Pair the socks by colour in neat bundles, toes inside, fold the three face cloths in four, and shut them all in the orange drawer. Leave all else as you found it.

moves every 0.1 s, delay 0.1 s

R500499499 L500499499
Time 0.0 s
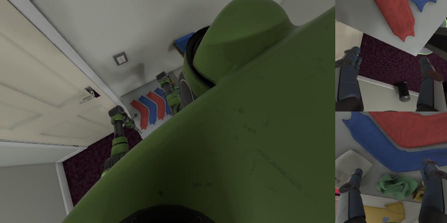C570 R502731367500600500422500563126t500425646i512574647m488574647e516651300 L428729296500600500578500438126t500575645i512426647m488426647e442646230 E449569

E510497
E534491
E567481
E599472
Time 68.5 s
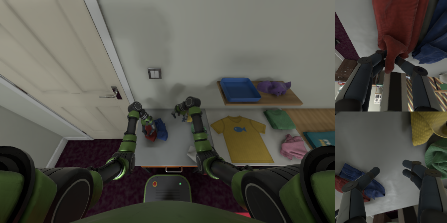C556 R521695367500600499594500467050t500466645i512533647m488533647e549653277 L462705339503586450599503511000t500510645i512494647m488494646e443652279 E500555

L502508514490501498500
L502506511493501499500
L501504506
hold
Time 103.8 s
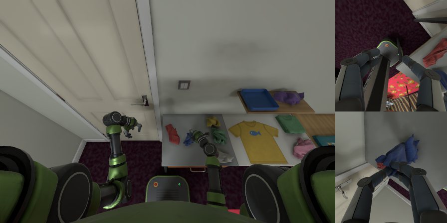C556 R546701336480585549536553423000t500494646i512507646m488507647e554651210 L443686333501600491581504558048t500534645i512468646m488468646e446657248 E500555

R501487499e500482501 L500487498e500482498
hold
hold
hold
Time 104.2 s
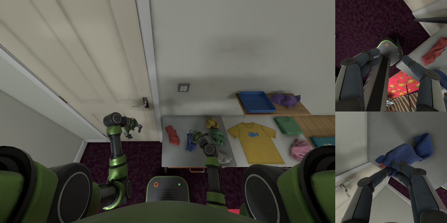C556 R542704329479585549537553423000t500494646i512507646m488507647e551653204 L439690324502600491581504559048t500534645i512468646m488468646e443659239 E500555

R500499499
hold
hold
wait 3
R499494498500498498500
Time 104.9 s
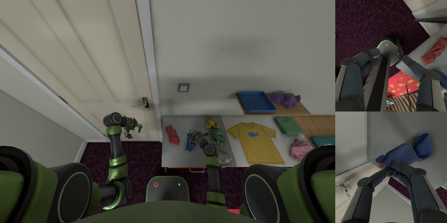C556 R542704329479585549537553423000t500494646i512507646m488507647e551653204 L439690324502600491581504559048t500534645i512468646m488468646e443659239 E500555

R499489497500496496500
R498482496501493493500
R498477496501489490500
R497473495501487488500
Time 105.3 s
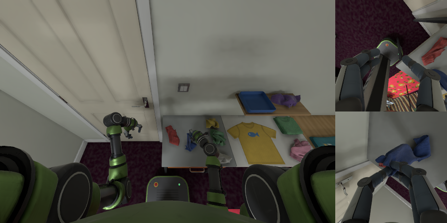C556 R542699328482586548545551427000t500494646i512507646m488507647e551653203 L439690324502600491581504559048t500534645i512468646m488468646e443659239 E500555

R497471495501486486500
R497469493501485485500
R497468493501485485500
R496468491500484486500
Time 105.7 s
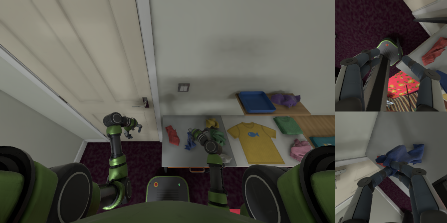C556 R541691327487587547562544435000t500494646i512507646m488507647e552653203 L439690324502600491581504559048t500534645i512468646m488468646e443659239 E500555

R495469489499484487500
R495470487499483488500
R494470485498483489500
R494471484498482489500
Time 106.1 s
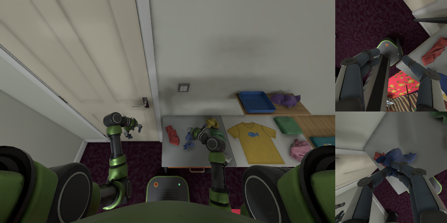C556 R540681324492589545578533448000t500494646i512507646m488507647e552653204 L439690324502600491581504559048t500534645i512468646m488468646e443659239 E500555

R492472484498482489500
R489475484498483489500
R484479484498484490500
R477484483498486492500
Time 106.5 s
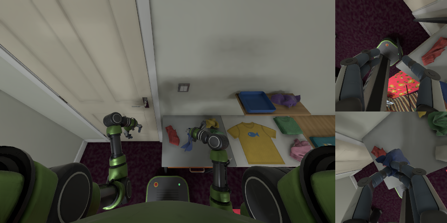C556 R536672318495591541592520466000t500494646i512507646m488507647e554654208 L439690324502600491581504559048t500534645i512468646m488468646e443659239 E500555

R471490483499487493500
R466495482499488494500
R462498482499489495500
R460499482499490495500
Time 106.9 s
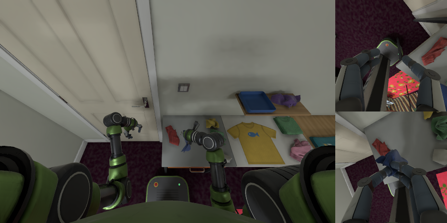C556 R526670312497592540597513479000t500494646i512507646m488507647e561654209 L439690324502600491581504559048t500534645i512468646m488468646e443659239 E500555

R460500482499490495500
R460500483499490495500
R461501483499490495500
R463501483499490495500
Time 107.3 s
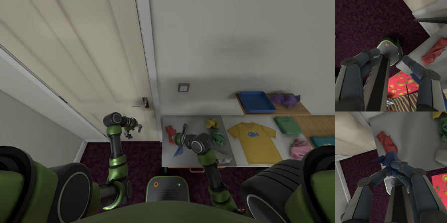C556 R513670307498592539599506489000t500495646i512507646m488507647e567655214 L439690324502600491581504559048t500534645i512468646m488468646e443659239 E500555

R465500484499490496500
R471500486499492497500
R477500489500494498500
R486500493
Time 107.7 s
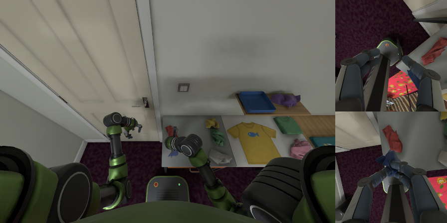C556 R503670303499593538600502498000t500495646i512507646m488507647e569656219 L439690324502600491581504559048t500534645i512468646m488468646e443659239 E500555

hold
hold
R499499498
hold
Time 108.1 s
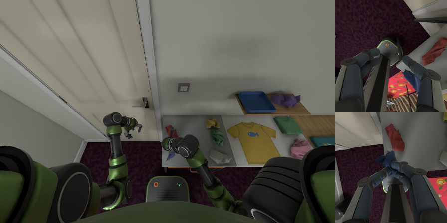C556 R501670302498593538600502500000t500495645i512507646m488507647e569657220 L439690324502600491581504559048t500534645i512468646m488468646e443659239 E500555

hold
hold
hold
hold
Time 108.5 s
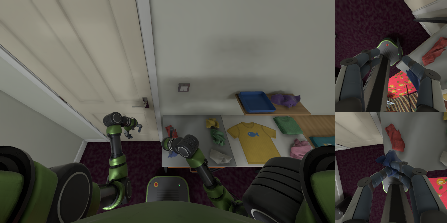C556 R501670302498593538600502500000t500495645i512507646m488507647e569657221 L439690324502600491581504559048t500534645i512468646m488468646e443659239 E500555

R501500499500500499500
hold
hold
hold
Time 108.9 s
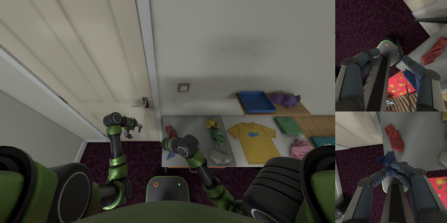C556 R501670302499593538600501500000t500495645i512507646m488507647e569657221 L439690324502600491581504559048t500534645i512468646m488468646e443659239 E500555

hold
hold
hold
hold
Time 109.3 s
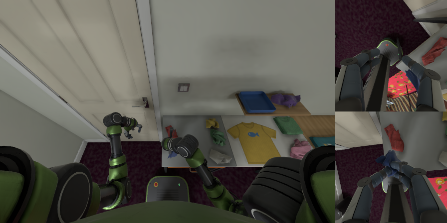C556 R501670302499593538600501500000t500495645i512507646m488507647e569657221 L439690324502600491581504559048t500534645i512468646m488468646e443659239 E500555

hold
hold
hold
hold
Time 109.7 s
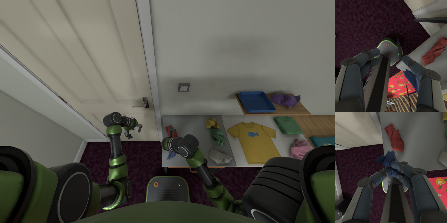C556 R501670302499593538600501500000t500495645i512507646m488507647e569657221 L439690324502600491581504559048t500534645i512468646m488468646e443659239 E500555

hold
hold
hold
hold
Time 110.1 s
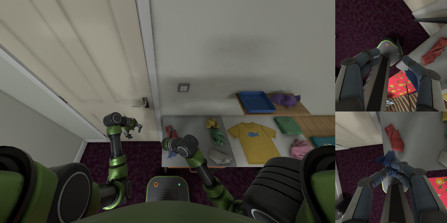C556 R501670302499593538600501500000t500495645i512507646m488507647e569657221 L439690324502600491581504559048t500534645i512468646m488468646e443659239 E500555

hold
hold
hold
hold
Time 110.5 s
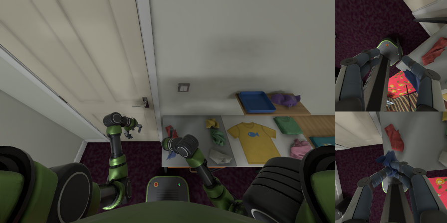C556 R501670302499593538600501500000t500495645i512507646m488507647e569657221 L439690324502600491581504559048t500534645i512468646m488468646e443659239 E500555

hold
hold
hold
hold
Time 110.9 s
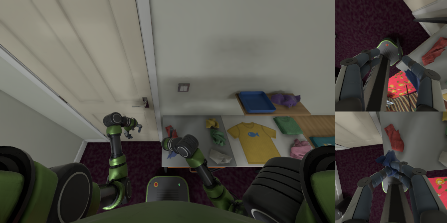C556 R501670302499593538600501500000t500495645i512507646m488507647e569657221 L439690324502600491581504559048t500534645i512468646m488468646e443659239 E500555

hold
hold
hold
hold
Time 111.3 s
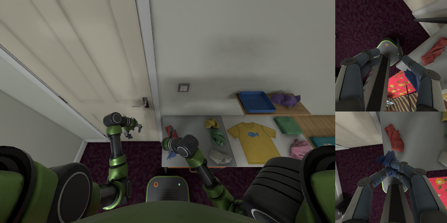C556 R501670302499593538600501500000t500495645i512507646m488507647e569657221 L439690324502600491581504559048t500534645i512468646m488468646e443659239 E500555

R503504499
R506509500
R510515501499500500500
R513520502498500500500
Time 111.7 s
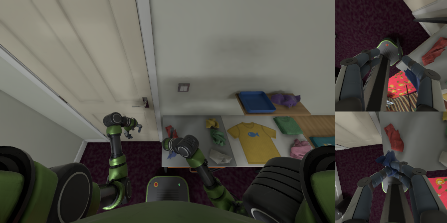C556 R503673302499593537600501500000t500495645i512507646m488507647e570656219 L439690324502600491581504559048t500534645i512468646m488468646e443659239 E500555

R516523502
R519525502498500500500
R521525501
R523525501499500500500
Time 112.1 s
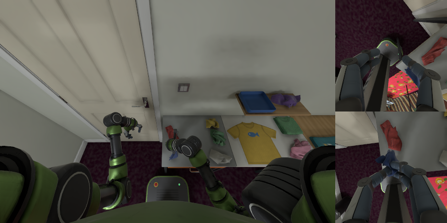C556 R507680303499594535600501500000t500495645i512507646m488507647e570655215 L439690324502600491581504559048t500534645i512468646m488468646e443659239 E500555

R524525500498500499500
R525524499
R526524499498500500500
R526523499
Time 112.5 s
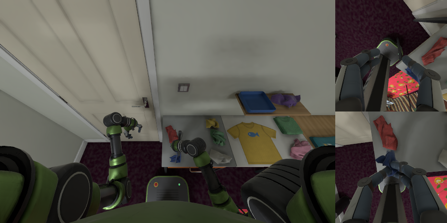C556 R516689304500594533600501500000t500495645i512507646m488507647e568653208 L439690324502600491581504559048t500534645i512468646m488468646e443659239 E500555

R526523499498500500500
R526523499
R527524499498501499500
R527523499498502500500
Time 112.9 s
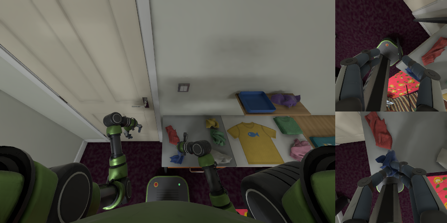C556 R524696304499595532600501500000t500495645i512507646m488507647e565652204 L439690324502600491581504559048t500534645i512468646m488468646e443659239 E500555

R527523499497502500500
R526523499497503500500
R526523499497503501500
R527523499497503501500
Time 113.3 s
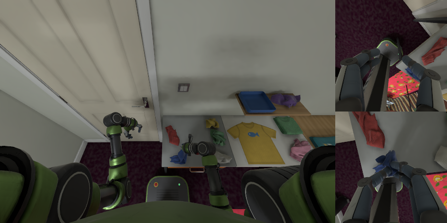C556 R533704304500596528600501497000t500495645i512507646m488507647e557652202 L439690324502600491581504559048t500534645i512468646m488468646e443659239 E500555

R527523499496503501500
R527522499496504500500
R527523499496504500500
R527523499497504500500
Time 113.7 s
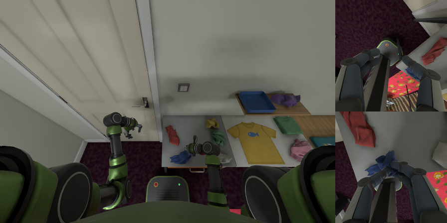C556 R542712304500597524600502493000t500495645i512507646m488507647e551653204 L439690324502600491581504559048t500534645i512468646m488468646e443659239 E500555

R527523499497503501500
R526522499497503501500
R522518499497503500500
R514512499
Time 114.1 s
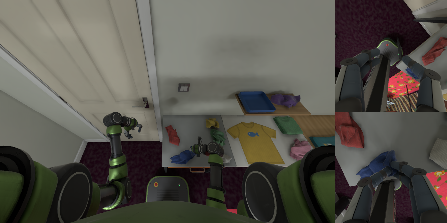C556 R550719304500598521599503490000t500495645i512507646m488507647e548654207 L439690324502600491581504559048t500534645i512468646m488468646e443659239 E500555

hold
hold
hold
hold
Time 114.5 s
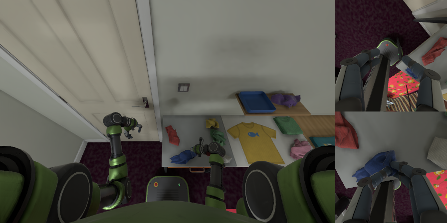C556 R552721304500598520599502488000t500495645i512507646m488507647e547654209 L439690324502600491581504559048t500534645i512468646m488468646e443659239 E500555

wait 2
R504501501499500501500
R509504503
R515507505497500500500
R519509507496500500500
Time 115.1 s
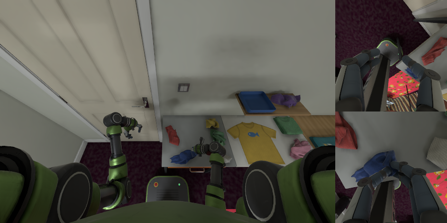C556 R554722305500598518599502488000t500495645i512507646m488507647e546655211 L439690324502600491581504559048t500534645i512468646m488468646e443659239 E500555

R522511509495499500500
R524513511495499500500
R525514511495499500500
R525515511495500500500
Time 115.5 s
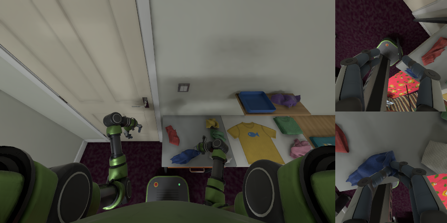C556 R562726309500599513599502489000t500495645i512507646m488507647e548657220 L439690324502600491581504559048t500534645i512468646m488468646e443659239 E500555

R525516511495500500500
R524517510495501500500
R523519511495501500500
R522520511496501500500
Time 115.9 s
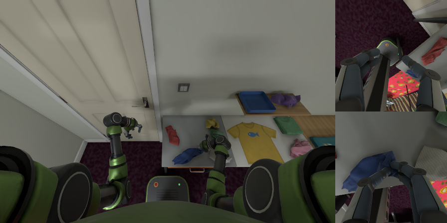C556 R569732312499600507599501488000t500495645i512507646m488507647e551659230 L439690324502600491581504559048t500534645i512468646m488468646e443659239 E500555

R521520511496501500500
R520520510496501500500
R519520509496502500500
R517518508496502500500
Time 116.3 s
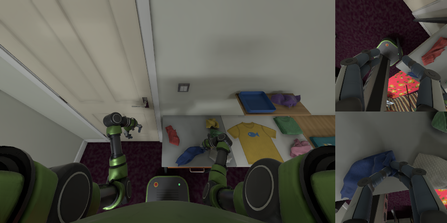C556 R575738316499600503599501487000t500495645i512507646m488507647e554659237 L439690324502600491581504559048t500534645i512468646m488468646e443659239 E500555

R515515507
R512512506
hold
hold
